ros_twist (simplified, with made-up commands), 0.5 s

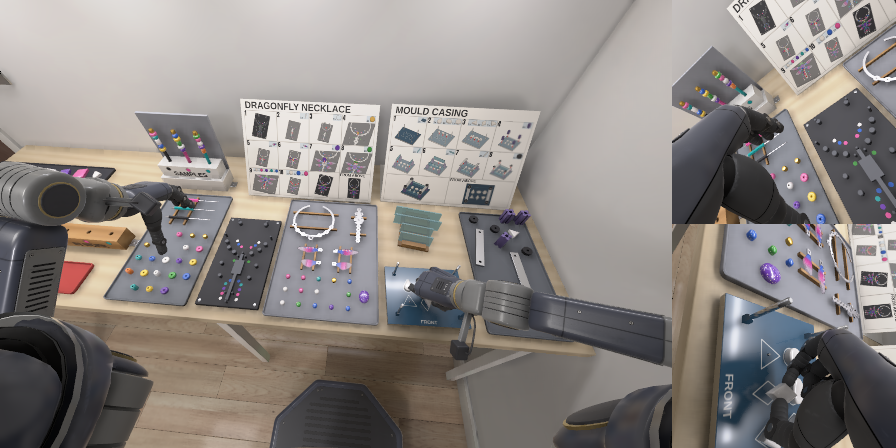R 373 -201 31, 19 -23 -95, 53 85 -10, 7, tips 19 31 107, 18 60 108, 7 45 63, -10 43 56, -22 42 51. L 404 368 230, 0 0 -100, -100 0 0, 96, tips 15 12 123, 21 -106 124, 4 -106 125, -13 -107 122, -28 -104 102. Base. Camera 107 7 663, 60 5 -80, 9 -100 0

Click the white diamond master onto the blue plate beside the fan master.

right_twist: {linear: {x: 0.001, y: 0.002, z: -0.040}, angular: {x: -0.03, y: 0.07, z: 0.23}}
right_gripper: {position: 0.000}
right_thumb: {thumb_x: 0.000, thumb_y: 0.000, thumb_z: 0.000}
right_index: {index_x: 0.000, index_y: 0.000, index_z: 0.000}
right_middle: {middle_x: 0.000, middle_y: 0.000, middle_z: 0.000}
right_ring: {ring_x: 0.000, ring_y: 0.000, ring_z: 0.000}
right_little: {little_x: 0.000, little_y: 0.000, little_z: 0.000}
left_twist: {linear: {x: 0.001, y: 0.000, z: 0.000}, angular: {x: 0.00, y: 0.00, z: 0.00}}
left_gripper: {position: 0.096}
left_thumb: {thumb_x: 0.000, thumb_y: 0.000, thumb_z: 0.000}
left_index: {index_x: 0.000, index_y: 0.000, index_z: 0.000}
left_middle: {middle_x: 0.000, middle_y: 0.000, middle_z: 0.000}
left_ring: {ring_x: 0.000, ring_y: 0.000, ring_z: 0.000}
left_little: {little_x: 0.000, little_y: 0.000, little_z: 0.000}
cmd_vel: {linear: {x: 0.000, y: 0.000}, angular: {z: 0.000}}
